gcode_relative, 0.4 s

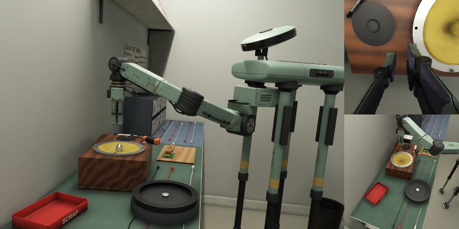R 793 -72 222, -1 0 -100, 20 98 0, 16. Base. Camera 886 1226 462, -25 -96 -15, -97 25 7

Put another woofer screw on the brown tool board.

G91 G1 X0.4 Y-0.5 Z-0.4
M100 (base) 16.3 36.0 -1.3
